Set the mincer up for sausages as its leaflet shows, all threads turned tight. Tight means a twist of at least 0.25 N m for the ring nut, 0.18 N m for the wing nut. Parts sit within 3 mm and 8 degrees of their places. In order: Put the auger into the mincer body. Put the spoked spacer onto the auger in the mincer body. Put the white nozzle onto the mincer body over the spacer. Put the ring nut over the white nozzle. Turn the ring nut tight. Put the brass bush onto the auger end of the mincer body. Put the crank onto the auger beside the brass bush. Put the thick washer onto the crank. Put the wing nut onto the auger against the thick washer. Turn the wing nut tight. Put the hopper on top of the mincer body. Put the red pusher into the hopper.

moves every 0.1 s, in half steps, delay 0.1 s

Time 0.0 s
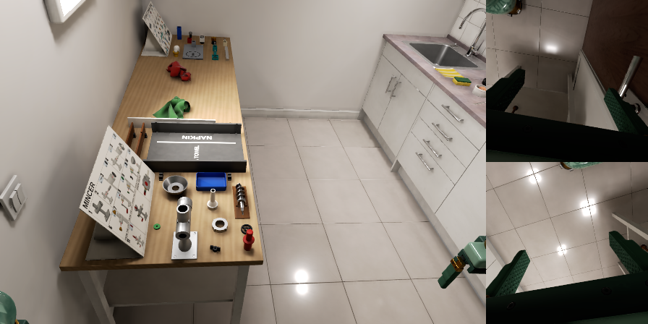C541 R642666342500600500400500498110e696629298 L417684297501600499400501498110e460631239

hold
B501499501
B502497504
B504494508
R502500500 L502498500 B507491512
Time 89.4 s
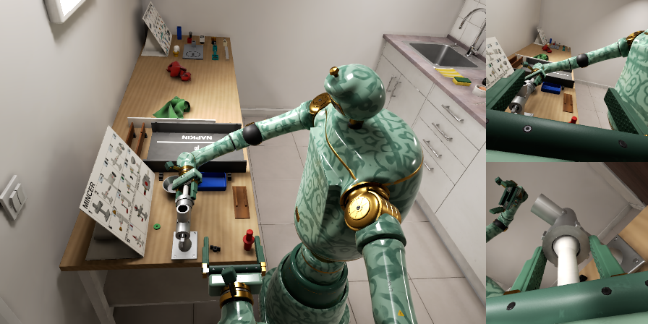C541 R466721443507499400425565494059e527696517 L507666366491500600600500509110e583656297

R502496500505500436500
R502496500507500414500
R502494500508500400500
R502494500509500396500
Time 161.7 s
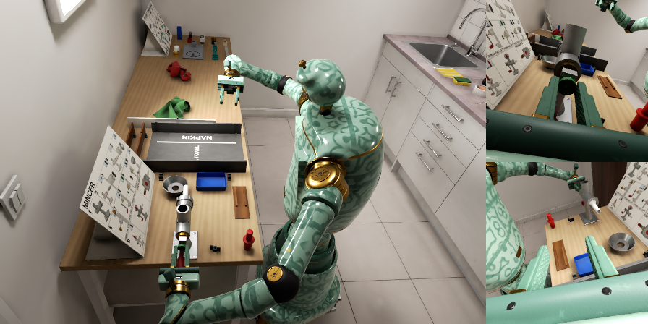C541 R499676541496534406400500504050e566686609 L471722396492502600600499508023e539686350

hold
hold
L499500510500498500500
L498500520
L500500520
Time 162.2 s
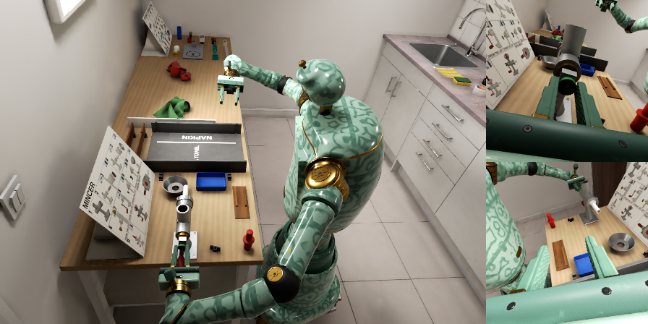C541 R499676541496534406400500504050e566686609 L471722398491502600600499509023e539686349

L501500514
hold
hold
hold
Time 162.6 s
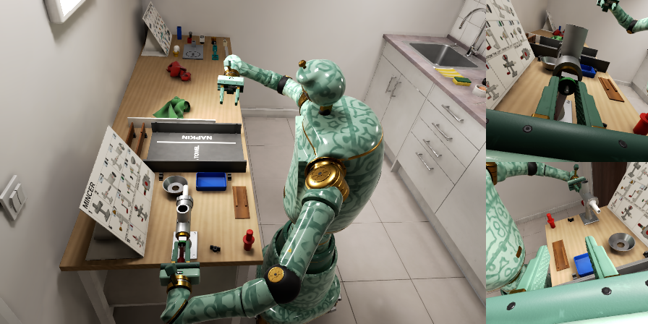C541 R499676541496534406400500504050e566686609 L471722400491502600600499509023e539686349

L500498502502500502516
hold
L500500502500500500500
L502500500
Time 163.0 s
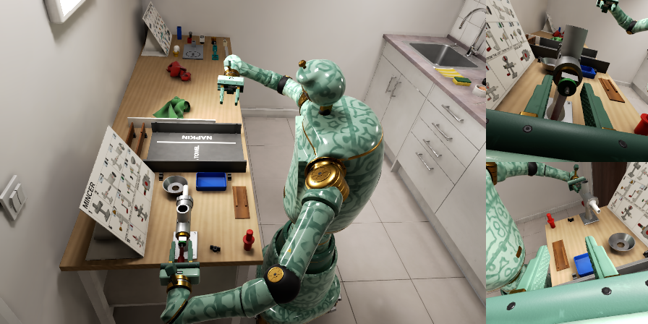C541 R499676541496534406400500504050e566686609 L471722400491501600600500509039e539686349

L502498498
L503498486
L502500474
L503500462
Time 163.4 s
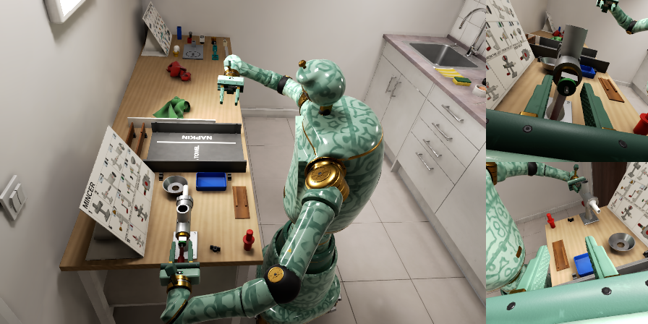C541 R499676541496534406400500504050e566686609 L471722399491501600600499509039e539686349

L504500456
L503498470
hold
L502498500
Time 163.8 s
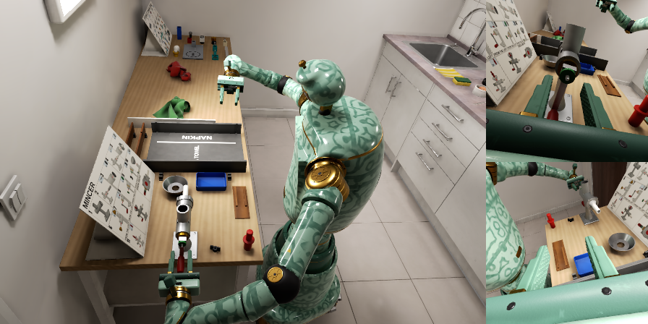C541 R499676541496534406400500504050e566686609 L471722391491501600600499509039e539686350

L502500500
L502496500498500500516
L502478502488500501500
L505456506476500504500
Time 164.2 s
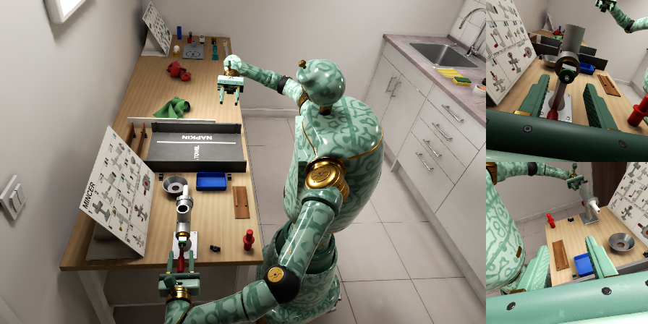C541 R499676541496534406400500504050e566686609 L471720392491505599600500509055e540684348

L513432513461502507500
L520420522451502506500
L528424530445502505500
L533440537443504505500
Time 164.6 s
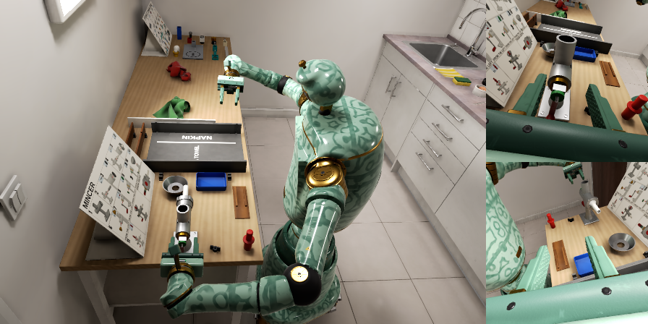C541 R499676541496534406400500504050e566686609 L474708395492532595600505507055e548674343

L538462543443506505500
L542480548443506505500
L544502550446506503500
L544522552446508503500
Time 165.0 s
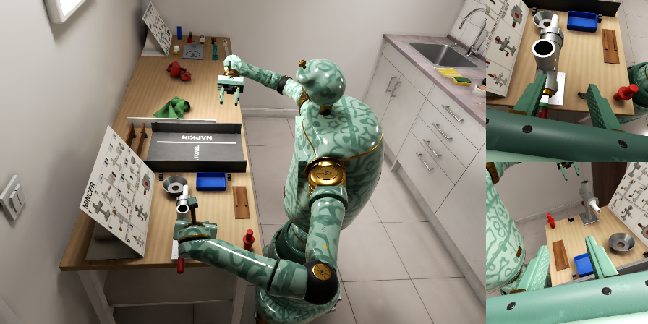C541 R499676541496534406400500504050e566686609 L484702406494571571599511498055e555666340

L542544548446510501500
L540564544446508501500
L537586537446508499500e440506523
L532602531446510499500
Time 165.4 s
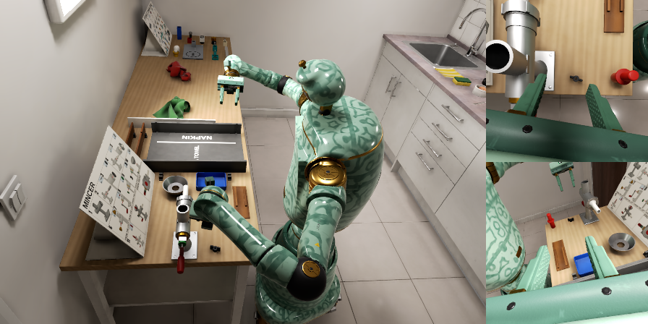C541 R499676541496534406400500504050e566686609 L491712415496591542599510489055e549667342

L522614520448510498500
L517620511454510498500
L512600503464508499500
L508572501476504500500
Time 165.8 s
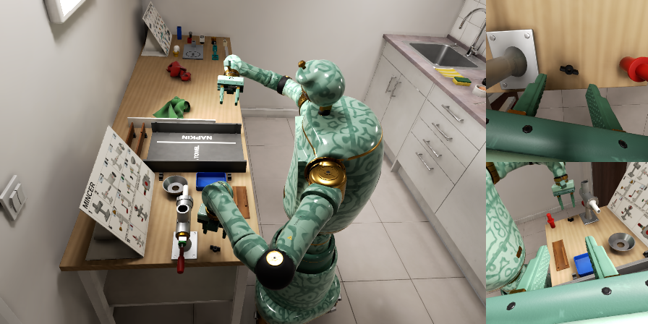C541 R499676541496534406400500504050e566686609 L496738419500600506598501479055e530673352

L504538500488502499500
hold
L500500498498500500500
hold
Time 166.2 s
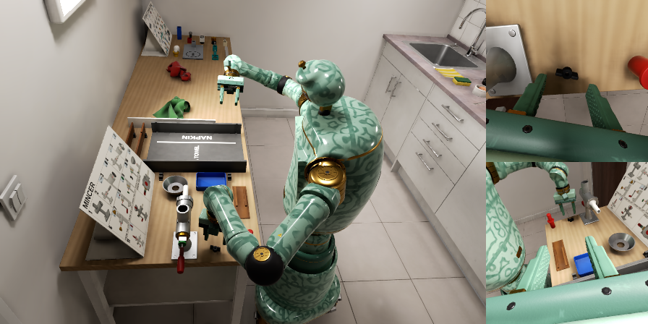C541 R499676541496534406400500504050e566686609 L497743419500600500597500478055e528675354

hold
L500520498
L500542498502502500500
L502548498
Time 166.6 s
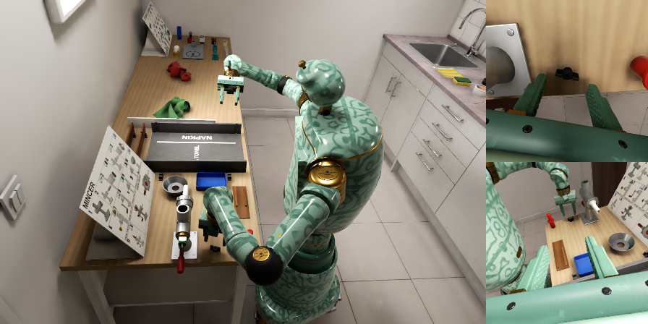C541 R499676541496534406400500504050e566686609 L497748418500600500597500477055e528677354

L502540500
L500528500500500502500
L500520500
hold
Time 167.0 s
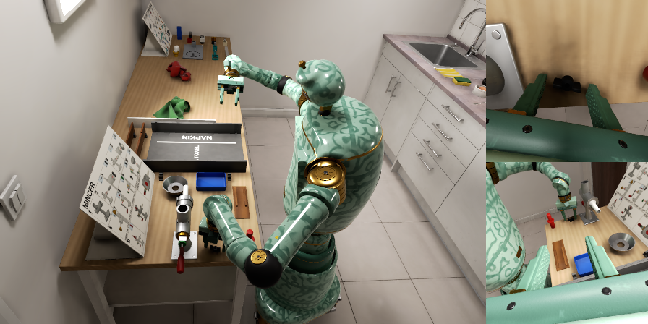C541 R499676541496534406400500504050e566686609 L497754418500600500597500477055e527680355

hold
hold
hold
L500500500500500500460
L500500500500500500460
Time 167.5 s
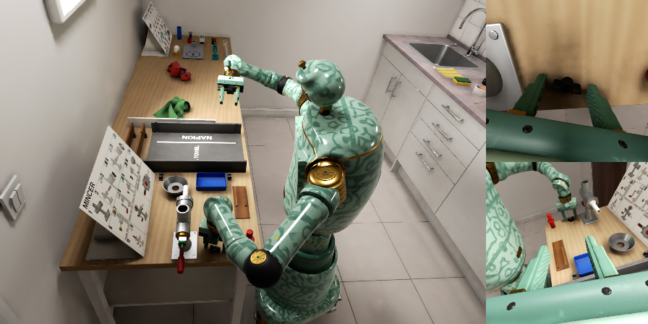C541 R499676541496534406400500504050e566686609 L497755418500600500597500477055e528680355

L502500500500500500460
L502500500500500500490
L502498500500500500490
L500498500500500500490
hold
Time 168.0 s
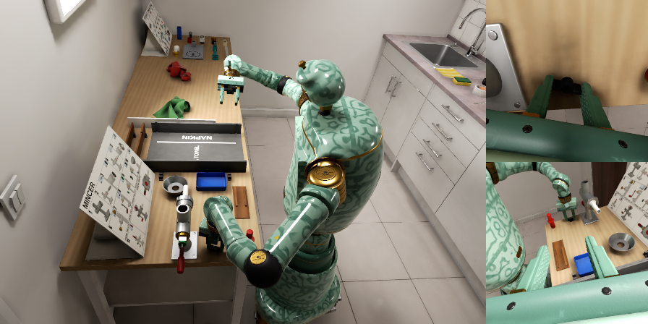C541 R499676541496534406400500504050e566686609 L497755418500600500597500477037e528680355

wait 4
L502490500
L504476500
L512450501
L520430506502498500500
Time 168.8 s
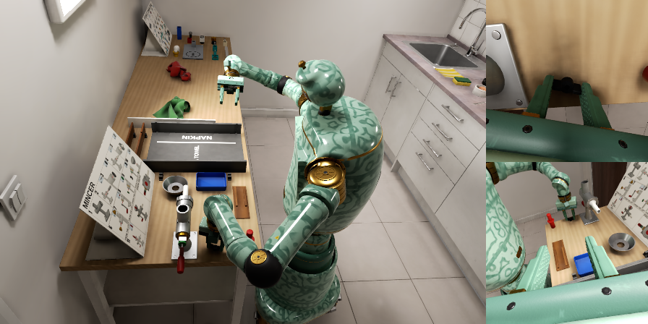C541 R499676541496534406400500504050e566686609 L497752418500600500597500477037e528678354

L521428512514492497500
L521436518531484495500
L516448525543476492500
L513458531549472488500
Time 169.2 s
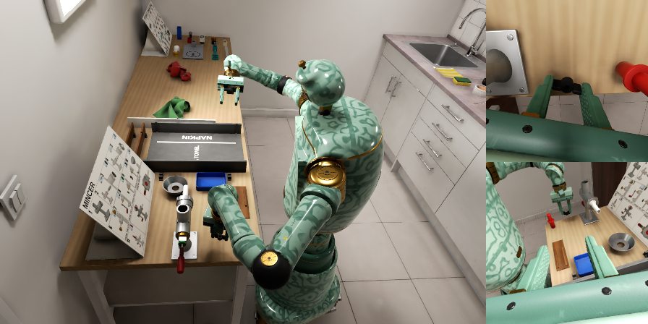C541 R499676541496533406400500504050e566686609 L501739421500599511599501483037e533675350

L511460539553472486500
L508462543554474484500
L508460545554474482500
L508460547552476478500
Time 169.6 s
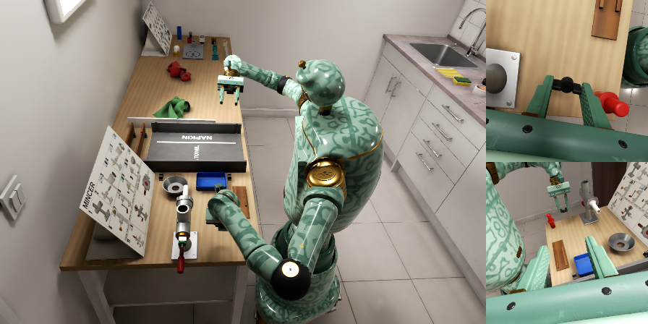C541 R499676541496534406400500504050e566686609 L503730429504589545600495502037e543674345

L508462549552478476500
L506464549552478474500
L504466547552480474500
L504466543553482472500
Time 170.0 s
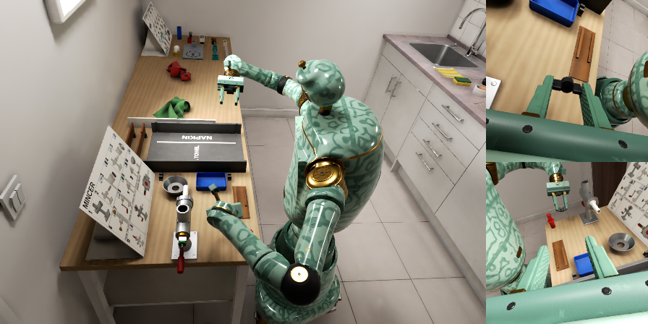C541 R499676541496534406400500504050e566686609 L505722439507566575596475513037e548675343

L505470539551486470500
L503472534551488468500
L504476528551490468500
L502478520549492468500e497532510
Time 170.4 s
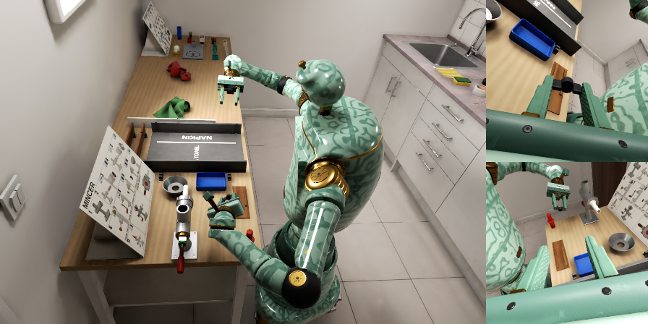C541 R499676541496534406400500504050e566686609 L506715447509533594586451509037e549680343

L501484512540496473500
L499490508530496480500
L500496504517498489500
hold
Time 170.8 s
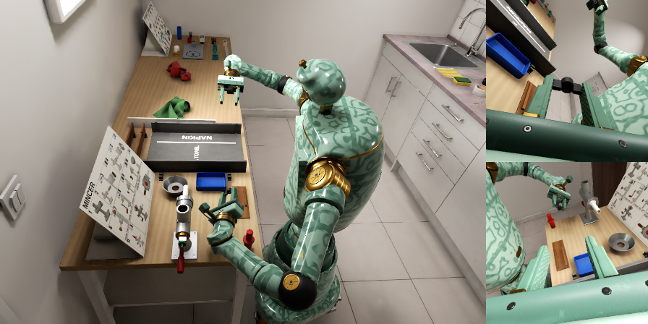C541 R499676541496534406400500504050e566685609 L506712450508503600575434496037e548686345

hold
hold
B500503502
B501512506
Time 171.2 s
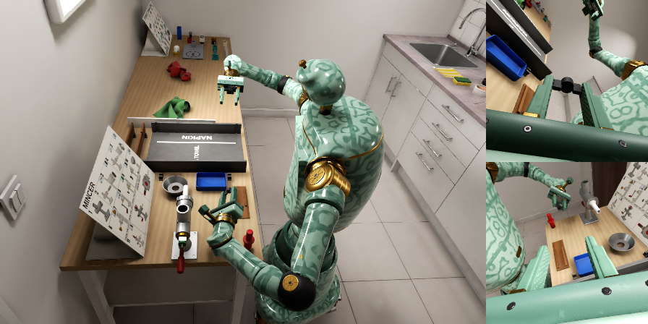C541 R499676541496534406400500504050e566685609 L506712450508500600574433494037e548687345

B501525512
B502537518
B502546523
B502552526
